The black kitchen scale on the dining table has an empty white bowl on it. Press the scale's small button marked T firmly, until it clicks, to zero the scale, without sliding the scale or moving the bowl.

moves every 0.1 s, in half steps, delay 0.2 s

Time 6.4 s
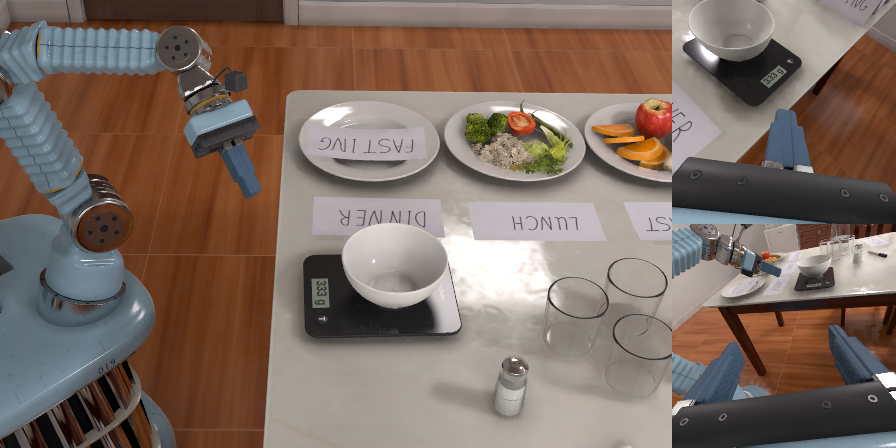C539 R374685479592525530530504405094e259697505 L473698509546563437419501442000e368674560

L533528417508484509500
L527522433506486507500
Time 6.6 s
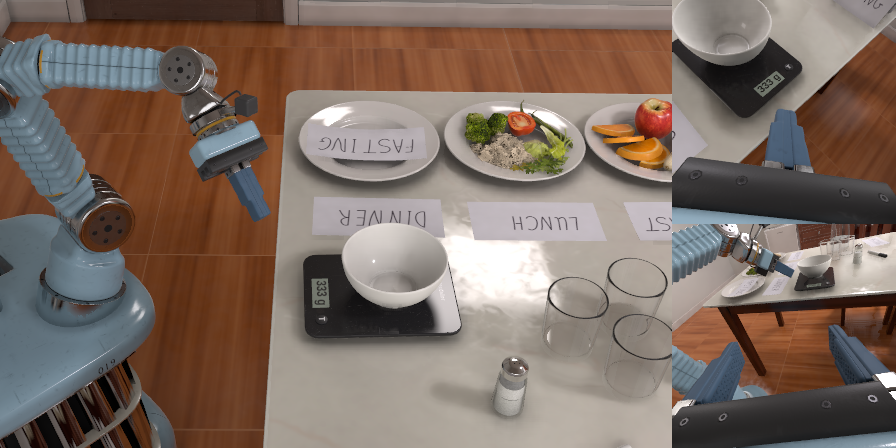C539 R374685479592525530530504405094e259697505 L477702499547567443422501437000e372674552

L522516448503488503500
L516510468500492502500
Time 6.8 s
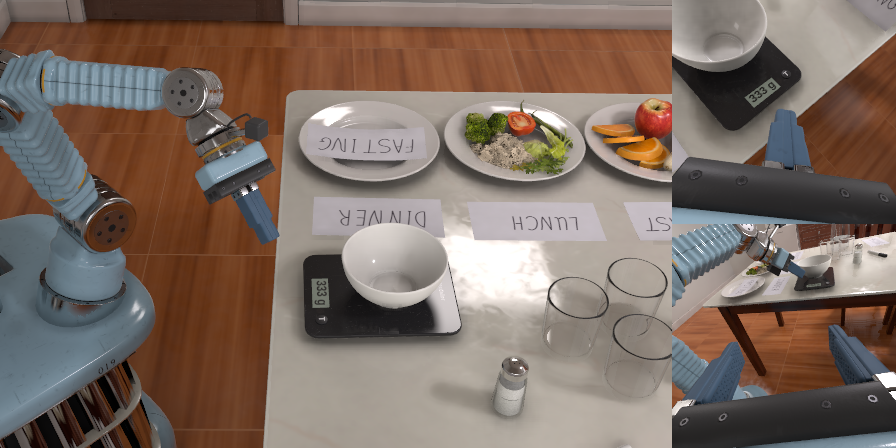C539 R374685479592525530530504405094e259697505 L480705491548570447426500433000e375675545

L507504486
hold
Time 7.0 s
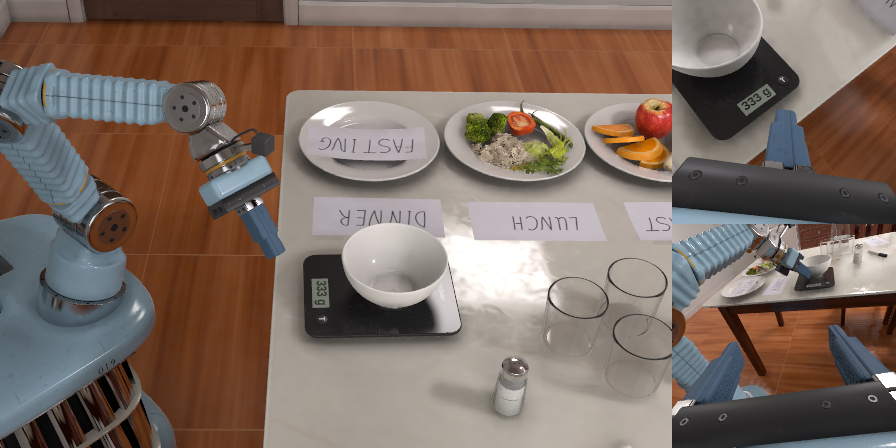C539 R374685479592525530530504405094e259697505 L482706486549572450428500430000e378677539

L498496500500500500500
hold
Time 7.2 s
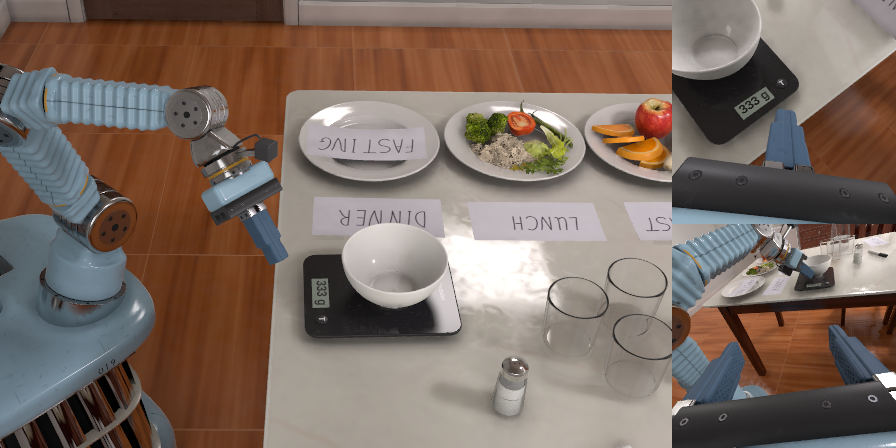C539 R374685479592525530530504405094e259697505 L483707486549572450429500430000e378677538

hold
hold
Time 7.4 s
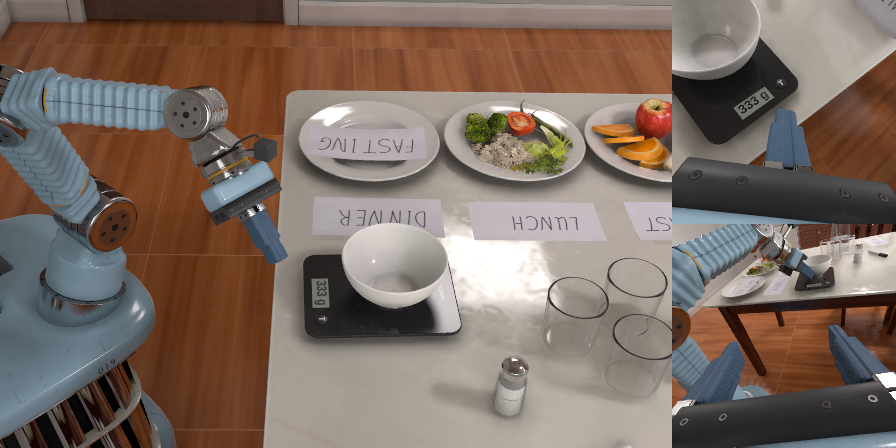C539 R374685479592525530530504405094e259697505 L482707485549572450429500430000e378677538

hold
L501496504
L501494504
hold
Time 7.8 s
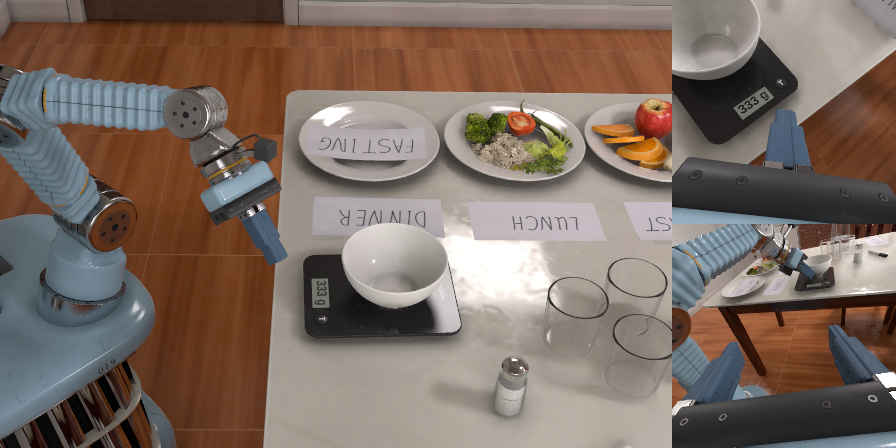C539 R374685479592525530530504405094e259697505 L482707485549572450429500430000e378678537

hold
hold
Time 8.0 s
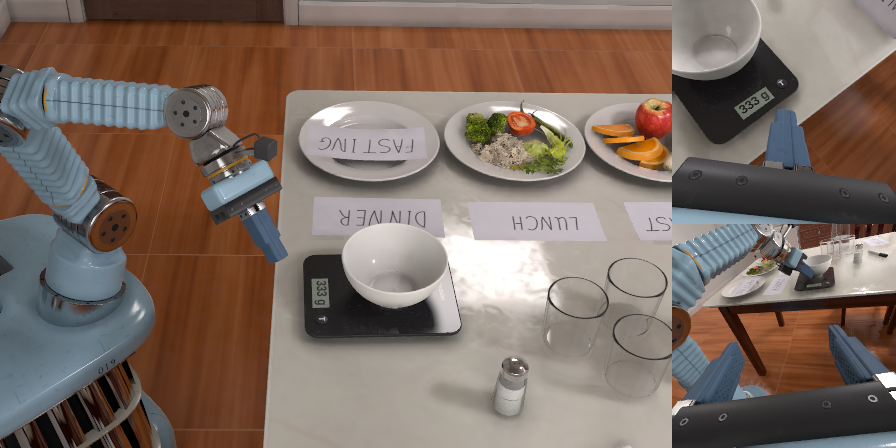C539 R374685479592525530530504405094e259697505 L483706486549572450429500430000e378677538

L518502488
L538508469
L557516453
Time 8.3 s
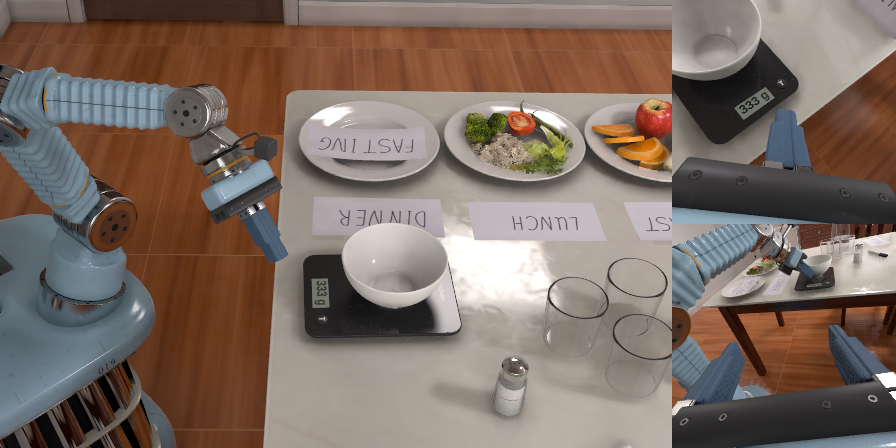C539 R374685479592525530530504405094e259697505 L483706486549572450429500430000e378677538

L564520447e564516454
L559526452e558520457
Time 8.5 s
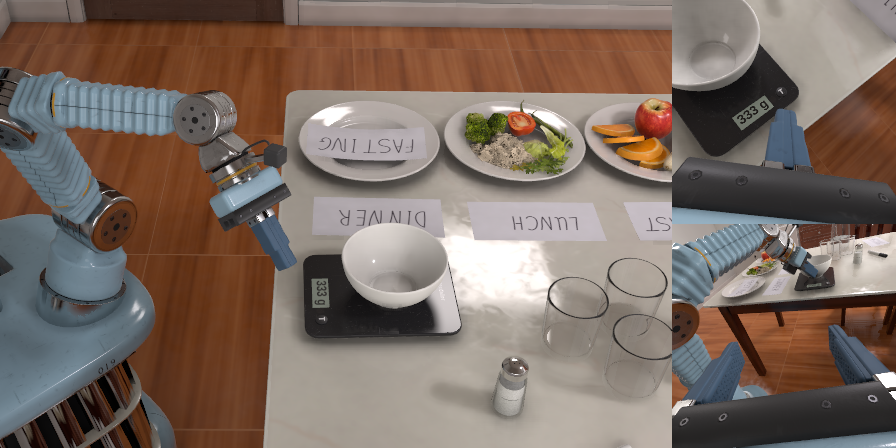C539 R374685479592525530530504405094e259697505 L487708482549572451429500430000e382678536

L550530458
L533530472
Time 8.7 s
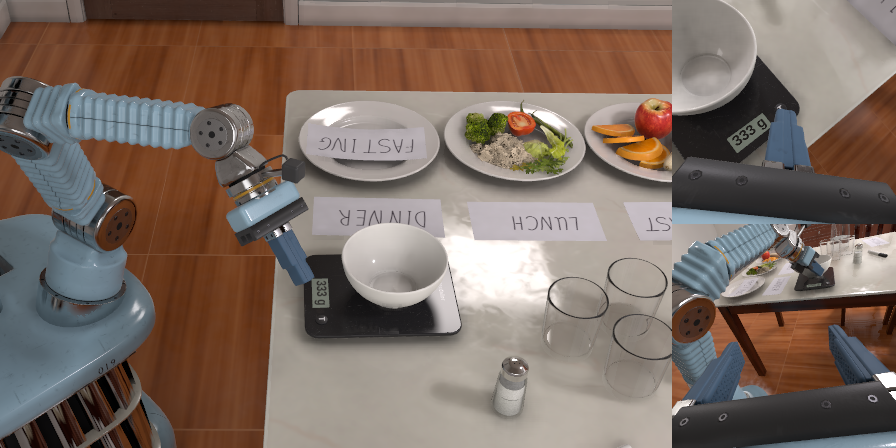C539 R374685479592525530530504405094e259697505 L493710476549572451429500429000e388679531

L519526484
L507524494
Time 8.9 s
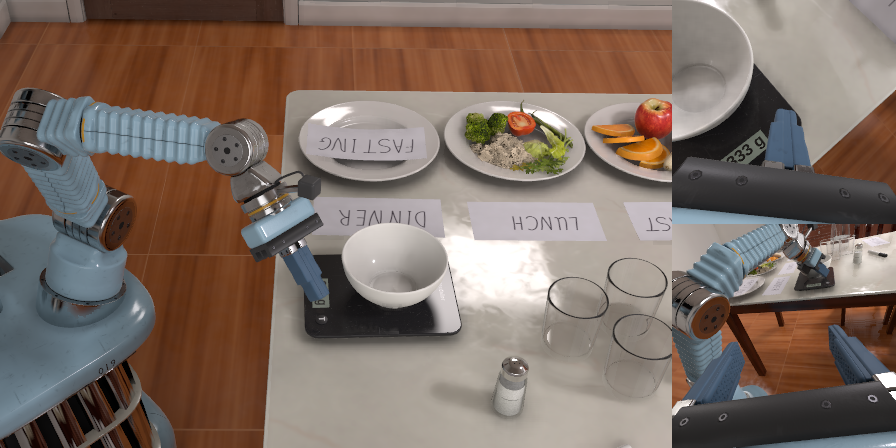C539 R374685479592525530530504405094e259698505 L498713472549572451429500430000e393681528

L502524502
L500524502
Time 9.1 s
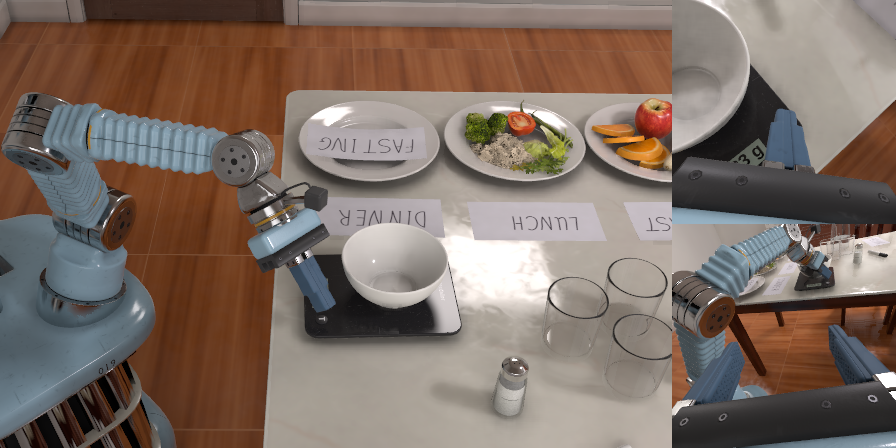C539 R374685479592525530530504405094e259698505 L499716471549572451429500430000e395682526

L500520502
L500512502
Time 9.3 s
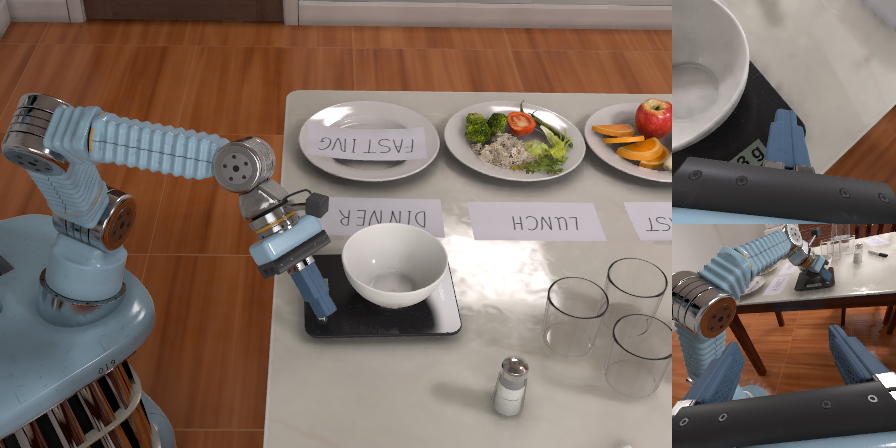C539 R374685479592525530530504405094e259698505 L500719471549572450429500430000e395682526

hold
hold
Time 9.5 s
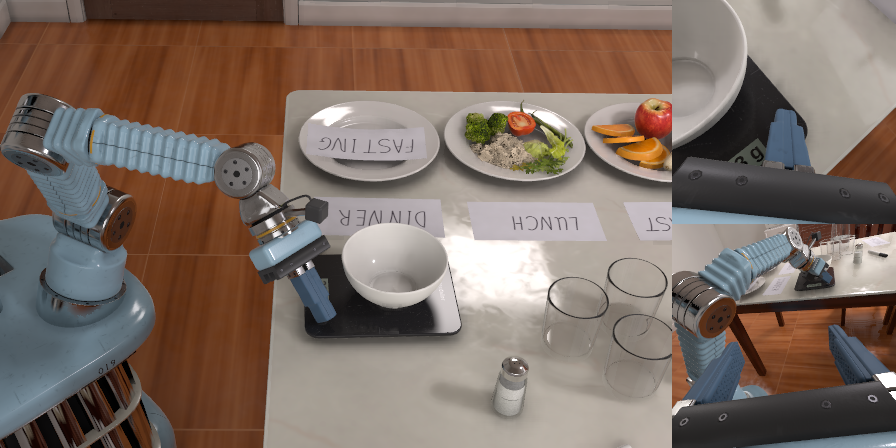C539 R374685479592525530530504405094e259698505 L500720471549571450429500430000e395682526

L499486504
L494466510
L484442520
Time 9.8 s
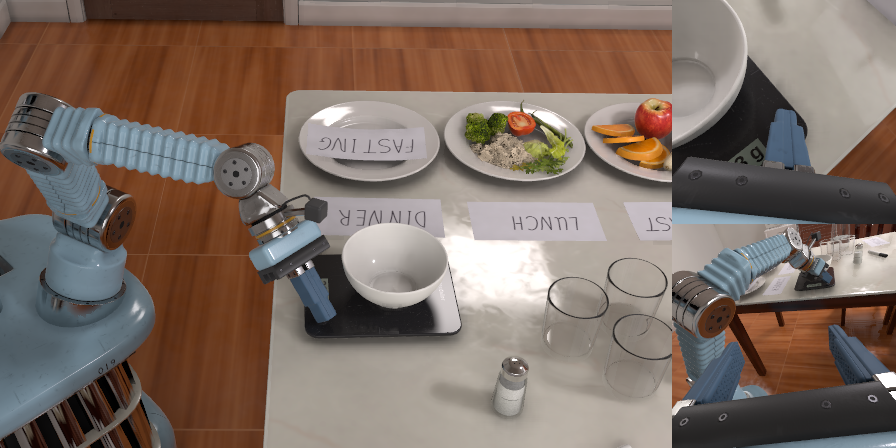C539 R374685479592525530530504405094e259697505 L500720471550571450429500430000e395682526

L470430531500500500540
L453428547500500500540
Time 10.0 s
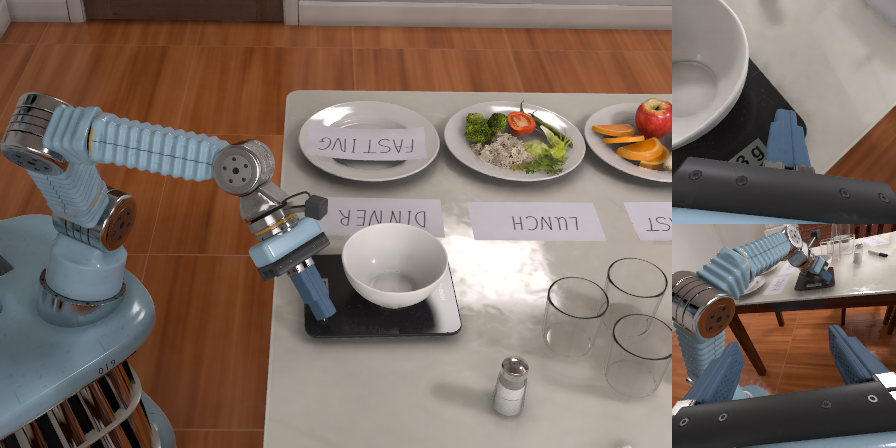C539 R374685479592525530530504405094e259698505 L499718471549572450429500430000e395682526

L441436560500500500540
L431444570500500500540
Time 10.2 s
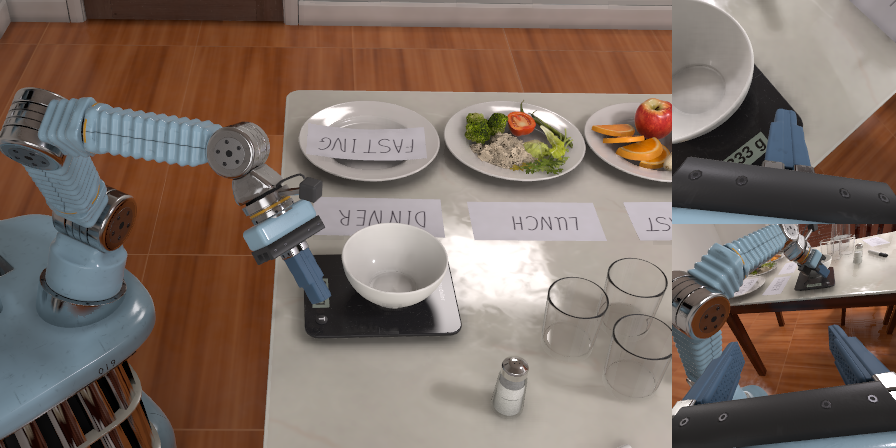C539 R374685479592525530530504405094e259698505 L497712474549572450429500430000e393681528

L428454573500500500540
L437464567500500502540
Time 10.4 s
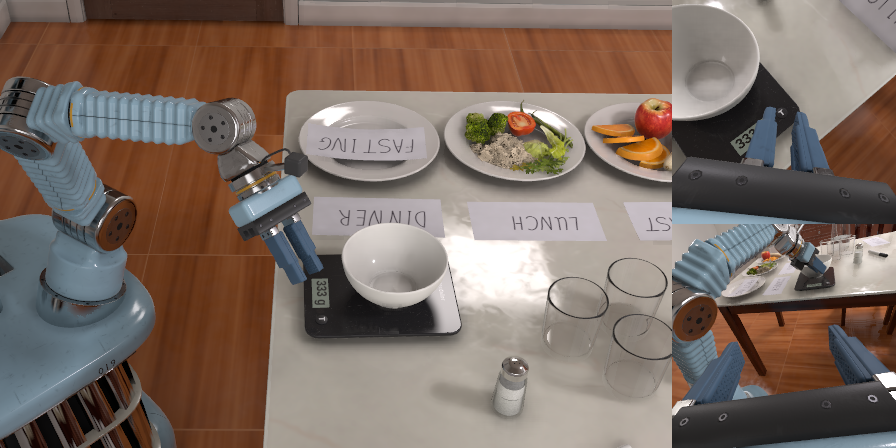C539 R374685479592525530530504405094e259697505 L491705479549571450429500430028e388679533

L448474554500500502537
L470484533
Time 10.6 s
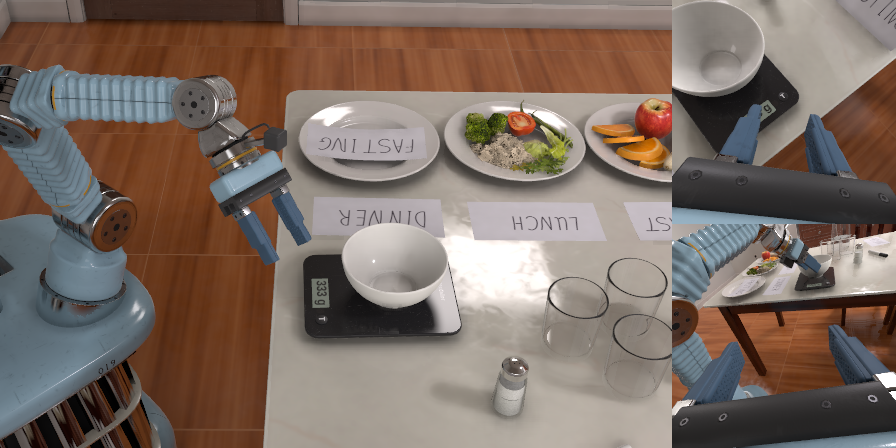C539 R374685479592525530530504405094e259697505 L484701486550571450429500430056e381677538

hold
hold
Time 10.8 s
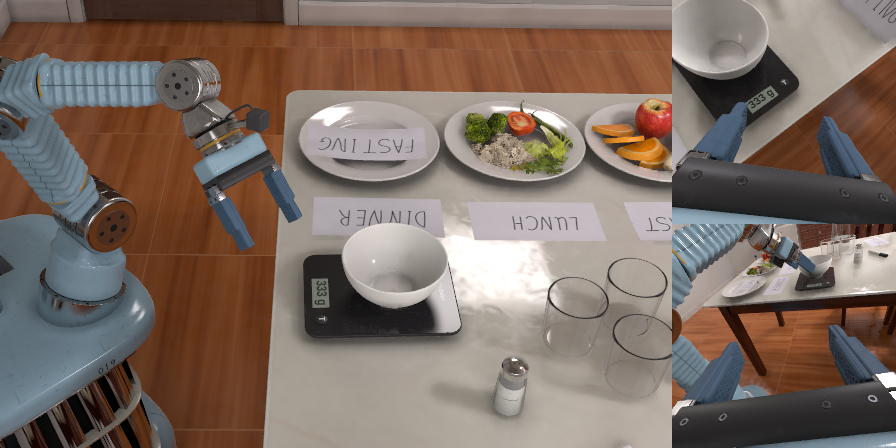C539 R374685479592525530530504405094e259697505 L479698492549571450429500430085e376676542

hold
hold
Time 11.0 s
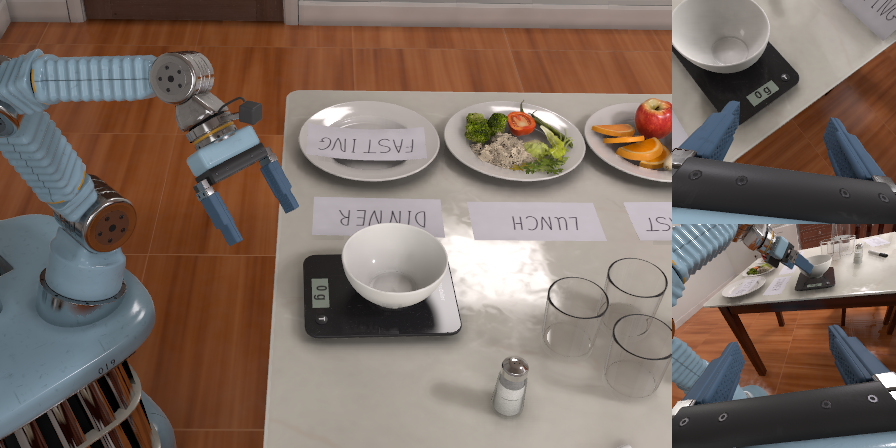C539 R374685479592525530530504405094e259697505 L477698493549571450429500430093e374676543

hold
hold
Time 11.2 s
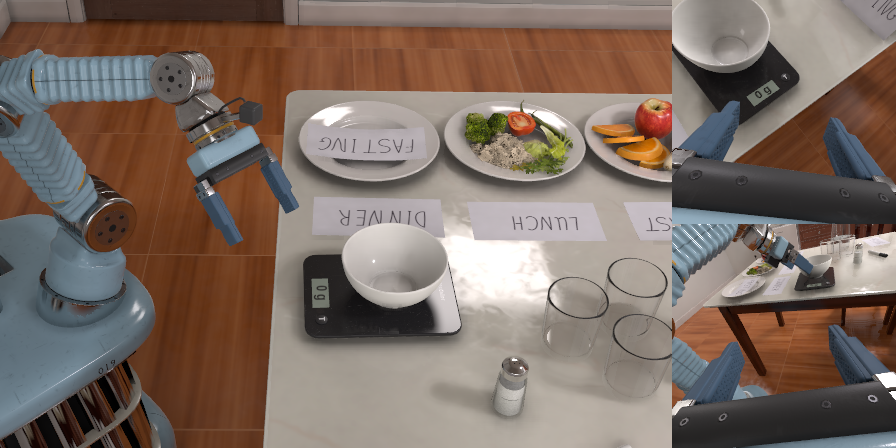C539 R374685479592525530530504405094e259697505 L478698493549571450429500430093e375676543

hold
hold
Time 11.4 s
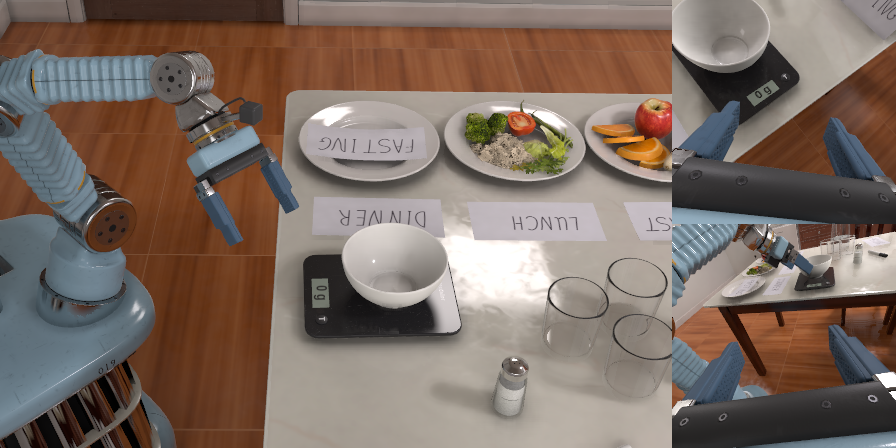C539 R374685479592525530530504405094e259697505 L478698493549572450429500430093e375676543

hold
hold
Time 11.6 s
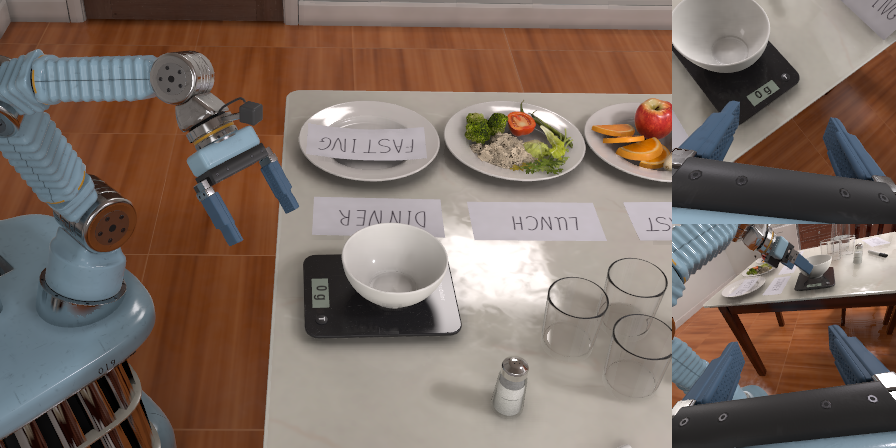C539 R374685479592525530530504405094e259697505 L478698493549572450429500430093e375676543

hold
hold
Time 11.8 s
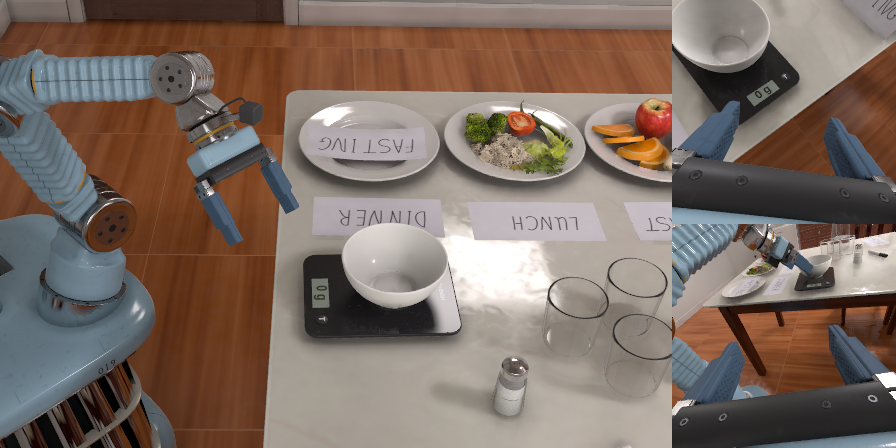C539 R374685479592525530530504405094e259697505 L478698493549572450429500430093e375676543

done
